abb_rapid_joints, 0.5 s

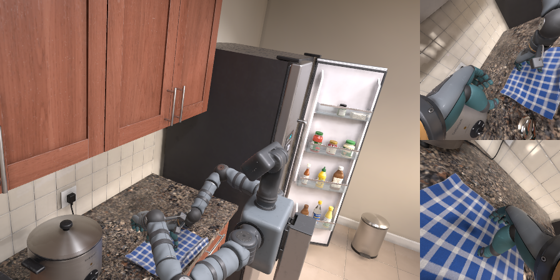R joints 94 18 -119 109 43 -70 109, 448 -6 927, 2 0 -100, 100 1 2, 83, tips 15 -3 124, 21 96 125, 4 96 125, -13 96 122, -28 97 106. L joints 90 79 -78 121 94 -51 3, 431 189 1114, 16 -14 -98, -75 63 -21, 38, tips 15 -20 125, 21 -74 125, 4 -73 125, -13 -73 121, -27 -76 109. Torso joints 791. Camera -118 1004 1886, 37 -86 -35, -89 -43 14
T_ROB_R: MoveAbsJ [93.6,17.5,-118.5,108.8,42.9,-69.9,108.6], vmax, fine, tool0;
T_ROB_R: g_MoveTo 83.5;
T_ROB_R: Set_thumb [14.6,-2.8,124.1];
T_ROB_R: Set_index [21.1,95.8,125.4];
T_ROB_R: Set_middle [3.8,95.6,125.0];
T_ROB_R: Set_ring [-12.9,96.4,121.7];
T_ROB_R: Set_little [-27.7,97.1,106.1];
T_ROB_L: MoveAbsJ [90.4,79.3,-78.2,121.4,93.9,-51.3,3.2], vmax, fine, tool0;
T_ROB_L: g_MoveTo 38.1;
T_ROB_L: Set_thumb [15.1,-20.2,124.6];
T_ROB_L: Set_index [20.5,-73.6,125.3];
T_ROB_L: Set_middle [3.9,-73.0,125.5];
T_ROB_L: Set_ring [-12.8,-73.3,121.4];
T_ROB_L: Set_little [-27.4,-75.7,109.2];
Set_torso [791.1];

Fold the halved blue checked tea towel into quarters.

T_ROB_R: MoveAbsJ [93.9,21.9,-120.2,104.4,42.9,-62.3,102.1], vmax, fine, tool0;
T_ROB_R: g_MoveTo 83.0;
T_ROB_R: Set_thumb [15.4,-1.6,124.8];
T_ROB_R: Set_index [21.1,96.0,125.3];
T_ROB_R: Set_middle [3.6,96.6,125.2];
T_ROB_R: Set_little [-27.7,97.2,106.3];
T_ROB_L: MoveAbsJ [90.2,78.9,-78.4,121.0,93.6,-51.1,3.3], vmax, fine, tool0;
T_ROB_L: g_MoveTo 38.5;
T_ROB_L: Set_thumb [15.3,-19.7,124.9];
T_ROB_L: Set_index [20.5,-73.8,125.3];
T_ROB_L: Set_middle [4.1,-73.6,125.1];
T_ROB_L: Set_ring [-13.2,-72.8,121.7];
T_ROB_L: Set_little [-27.3,-75.7,109.1];
Set_torso [792.1];
